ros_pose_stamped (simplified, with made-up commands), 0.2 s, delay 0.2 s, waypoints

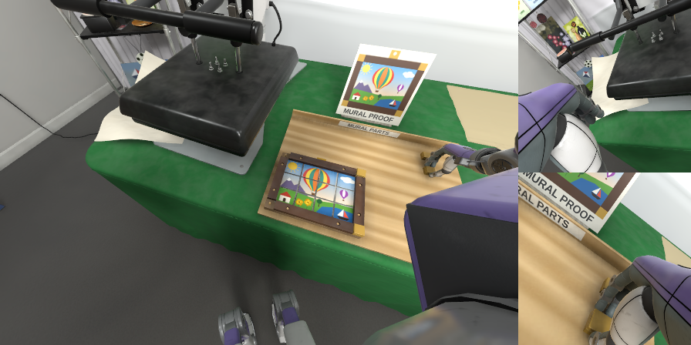R 326 -661 21, 4 -3 -100, 83 -56 5, 25, tips 15 26 124, 23 66 126, 6 67 125, -10 40 66. L 357 239 408, 0 0 -100, -100 0 0, 96, tips 15 12 123, 21 -106 124, 4 -106 125, -13 -107 122. Base. Head -16 57. Camera 158 -19 518, 53 -15 -84, -28 -96 0
right_pose: {position: {x: 0.3260, y: -0.6612, z: 0.0208}, orientation: {x: 0.882, y: 0.470, z: 0.011, w: 0.020}}
right_gripper: {position: 0.0251}
right_thumb: {thumb_x: 0.0149, thumb_y: 0.0262, thumb_z: 0.1241}
right_index: {index_x: 0.0234, index_y: 0.0661, index_z: 0.1256}
right_middle: {middle_x: 0.0064, middle_y: 0.0667, middle_z: 0.1248}
right_ring: {ring_x: -0.0099, ring_y: 0.0403, ring_z: 0.0659}
left_pose: {position: {x: 0.3571, y: 0.2389, z: 0.4077}, orientation: {x: -0.707, y: 0.707, z: 0.000, w: 0.000}}
left_gripper: {position: 0.0960}
left_thumb: {thumb_x: 0.0150, thumb_y: 0.0120, thumb_z: 0.1231}
left_index: {index_x: 0.0211, index_y: -0.1057, index_z: 0.1242}
left_middle: {middle_x: 0.0040, middle_y: -0.1062, middle_z: 0.1253}
left_ring: {ring_x: -0.0125, ring_y: -0.1069, ring_z: 0.1215}
base: {forward: 0.0000, left: 0.0000, turn_left: 0.000}
head: {pan: -0.281, tilt: 0.993}

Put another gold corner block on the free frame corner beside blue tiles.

right_pose: {position: {x: 0.3260, y: -0.6614, z: 0.0216}, orientation: {x: 0.883, y: 0.468, z: 0.012, w: 0.018}}
right_gripper: {position: 0.0081}
right_thumb: {thumb_x: 0.0159, thumb_y: 0.0392, thumb_z: 0.1212}
right_index: {index_x: 0.0234, index_y: 0.0595, index_z: 0.1239}
right_middle: {middle_x: 0.0064, middle_y: 0.0601, middle_z: 0.1238}
right_ring: {ring_x: -0.0099, ring_y: 0.0404, ring_z: 0.0609}
left_pose: {position: {x: 0.3565, y: 0.2390, z: 0.4084}, orientation: {x: -0.707, y: 0.707, z: 0.000, w: 0.000}}
base: {forward: 0.0001, left: 0.0001, turn_left: 0.000}
